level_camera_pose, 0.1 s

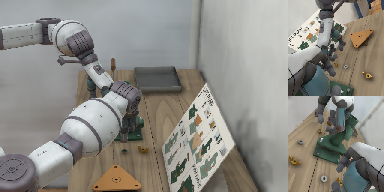R -50 858 1479, 1 100 4, 18 -4 98, 15, tips 24 33 133, 26 83 135, 9 54 92. L -145 806 1609, 6 100 1, -75 3 66, 15, tips 24 -33 133, 26 -83 135, 9 -54 92. Base. Camera 944, 0 43 90, 100 -1 0
R487714620501600504518496598015t500500500i500500500m500500500 L464702652506600501425503566015t500500500i500500500m500500500 B500500500

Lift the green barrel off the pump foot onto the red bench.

R488715620501600504517496598015 L469693652504600502415503553015m500500501
